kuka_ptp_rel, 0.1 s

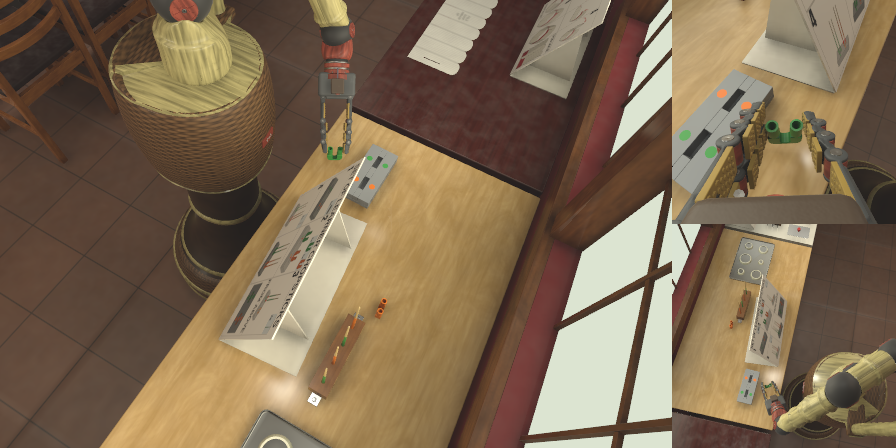R joints -37 -20 96 83 -61 56 155, 389 22 94, 31 -68 -67, -91 -41 0, 39. Torso joints 353. Base. Camera 607 -678 1021, -12 46 -88, 92 38 7

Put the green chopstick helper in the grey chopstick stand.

PTP_REL {A1 0.12, A2 -1.76, A3 0.27, A4 1.59, A5 -3.44, A6 -1.27, A7 -0.81}
GRIP(36.6)
